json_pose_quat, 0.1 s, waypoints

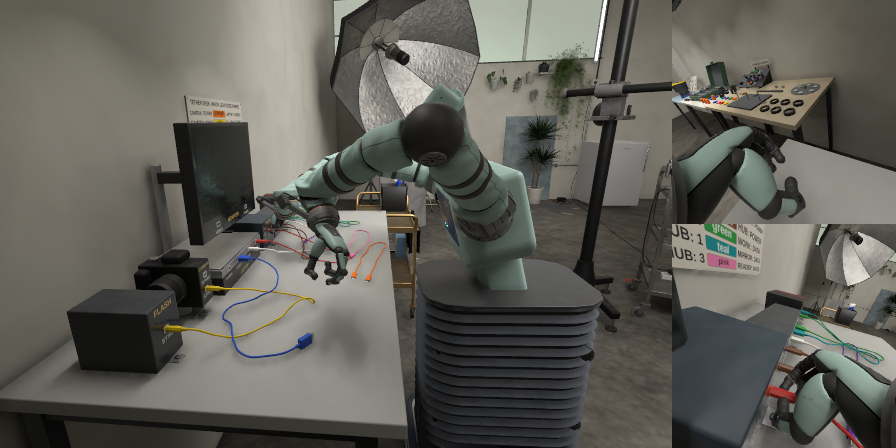R 708 -207 48, 51 -7 -86, -14 -99 0, 0, tips 10 29 90, 15 47 92, 6 37 53. L 440 409 142, 28 41 -87, 82 -57 0, 13, tips 14 -22 90, 14 -57 92, 5 -37 62. Base. Camera 346 1001 423, 10 -96 -27, -99 -10 -2
{"right": {"position": [0.708, -0.207, 0.048], "rotation": [0.017, 0.961, -0.069, 0.268], "gripper": 0.000, "thumb": [0.010, 0.029, 0.090], "index": [0.015, 0.047, 0.092], "middle": [0.006, 0.037, 0.053]}, "left": {"position": [0.440, 0.409, 0.142], "rotation": [0.120, -0.856, -0.448, -0.229], "gripper": 0.013, "thumb": [0.014, -0.022, 0.090], "index": [0.014, -0.057, 0.092], "middle": [0.005, -0.037, 0.062]}, "base": [0.000, 0.000, 0.000]}

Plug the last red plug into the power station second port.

{"right": {"position": [0.708, -0.207, 0.047], "rotation": [0.015, 0.962, -0.067, 0.265], "gripper": 0.002, "thumb": [0.010, 0.028, 0.090], "index": [0.015, 0.048, 0.092]}, "left": {"position": [0.441, 0.410, 0.142], "rotation": [0.117, -0.858, -0.445, -0.229], "thumb": [0.014, -0.021, 0.090]}}
